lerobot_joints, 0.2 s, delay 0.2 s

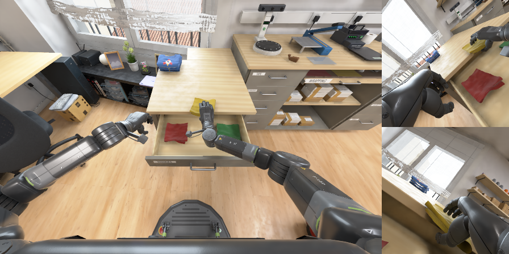R joints 49 20 -78 74 -50 -52 109, 649 -62 775, 77 5 -63, 63 5 78, 55, tips 15 13 124, 21 83 126, 4 82 125, -13 82 122, -27 83 109. L joints 31 56 -44 123 21 -54 47, 485 209 836, 30 -8 -95, -92 24 -31, 36, tips 15 -21 124, 21 -72 126, 4 -72 125, -13 -72 122, -28 -75 109. Torso joints 256. Base. Head 0 49. Camera 105 1 1337, 60 0 -80, 0 -100 0
{"right_j1.pos": 48.5, "right_j2.pos": 20.3, "right_j3.pos": -77.5, "right_j4.pos": 73.9, "right_j5.pos": -50.3, "right_j6.pos": -51.6, "right_j7.pos": 108.5, "right_grip.pos": 57, "right_thumb_x.pos": 15.2, "right_thumb_y.pos": 12.8, "right_thumb_z.pos": 124.3, "right_index_x.pos": 20.7, "right_index_y.pos": 83.2, "right_index_z.pos": 125.6, "right_middle_x.pos": 4.0, "right_middle_y.pos": 82.3, "right_middle_z.pos": 125.3, "right_ring_x.pos": -12.8, "right_ring_y.pos": 81.9, "right_ring_z.pos": 121.7, "right_little_x.pos": -27.4, "right_little_y.pos": 82.8, "right_little_z.pos": 109.2, "left_j1.pos": 30.6, "left_j2.pos": 55.9, "left_j3.pos": -43.5, "left_j4.pos": 122.8, "left_j5.pos": 21.0, "left_j6.pos": -53.8, "left_j7.pos": 46.8, "left_grip.pos": 37, "left_thumb_x.pos": 15.3, "left_thumb_y.pos": -21.4, "left_thumb_z.pos": 124.5, "left_index_x.pos": 21.0, "left_index_y.pos": -72.3, "left_index_z.pos": 125.5, "left_middle_x.pos": 4.1, "left_middle_y.pos": -72.2, "left_middle_z.pos": 125.3, "left_ring_x.pos": -12.9, "left_ring_y.pos": -72.5, "left_ring_z.pos": 121.9, "left_little_x.pos": -27.8, "left_little_y.pos": -74.8, "left_little_z.pos": 109.1, "t1.pos": 256.3, "forward.pos": 0.0, "left.pos": 0.0, "turn_left.pos": 0.0, "pan.pos": 0.0, "tilt.pos": 48.7}

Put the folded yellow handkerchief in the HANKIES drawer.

{"right_j1.pos": 48.1, "right_j2.pos": 21.4, "right_j3.pos": -77.3, "right_j4.pos": 76.9, "right_j5.pos": -49.4, "right_j6.pos": -52.7, "right_j7.pos": 106.8, "right_grip.pos": 44, "right_thumb_x.pos": 15.2, "right_thumb_y.pos": 18.8, "right_thumb_z.pos": 124.3, "right_index_x.pos": 20.7, "right_index_y.pos": 75.3, "right_index_z.pos": 125.6, "right_middle_x.pos": 4.0, "right_middle_y.pos": 74.4, "right_middle_z.pos": 125.3, "right_ring_x.pos": -12.8, "right_ring_y.pos": 74.7, "right_ring_z.pos": 121.7, "right_little_x.pos": -27.7, "right_little_y.pos": 76.2, "right_little_z.pos": 109.2, "left_j1.pos": 30.6, "left_j2.pos": 55.9, "left_j3.pos": -43.5, "left_j4.pos": 122.8, "left_j5.pos": 21.0, "left_j6.pos": -53.8, "left_j7.pos": 46.8, "left_grip.pos": 37, "left_thumb_x.pos": 15.4, "left_thumb_y.pos": -21.4, "left_thumb_z.pos": 124.5, "left_index_x.pos": 21.0, "left_index_y.pos": -72.3, "left_index_z.pos": 125.5, "left_middle_x.pos": 4.2, "left_middle_y.pos": -72.2, "left_middle_z.pos": 125.3, "left_ring_x.pos": -12.8, "left_ring_y.pos": -71.7, "left_ring_z.pos": 121.9, "left_little_x.pos": -27.7, "left_little_y.pos": -74.2, "left_little_z.pos": 109.1, "t1.pos": 256.3, "forward.pos": 0.0, "left.pos": 0.0, "turn_left.pos": 0.0, "pan.pos": 0.1, "tilt.pos": 48.7}
